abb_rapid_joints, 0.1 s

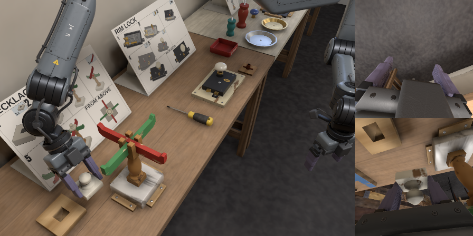R joints 39 96 -92 67 -16 44 51, 287 -729 907, 41 27 -87, -56 83 -1, 57. L joints 8 -6 -39 91 0 -100 39, 390 -36 834, 0 0 -100, 0 -100 0, 94. Torso joints 494. Base. Camera 776 -645 1580, -67 23 -70, 33 95 0
T_ROB_R: MoveAbsJ [39.4,96.0,-91.8,67.2,-16.3,43.8,51.0], vmax, fine, tool0;
T_ROB_R: g_MoveTo 57.2;
T_ROB_L: MoveAbsJ [7.8,-6.2,-38.6,90.6,0.5,-100.5,38.5], vmax, fine, tool0;
T_ROB_L: g_MoveTo 94.0;
Set_torso [493.6];
Set_base [0.0,0.0,0.0];

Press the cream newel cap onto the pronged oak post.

T_ROB_R: MoveAbsJ [43.3,103.7,-90.3,74.3,-24.5,44.6,45.7], vmax, fine, tool0;
T_ROB_R: g_MoveTo 46.2;
T_ROB_L: MoveAbsJ [7.8,-6.1,-38.6,90.6,0.5,-100.5,38.6], vmax, fine, tool0;
Set_base [-0.1,0.1,0.0];
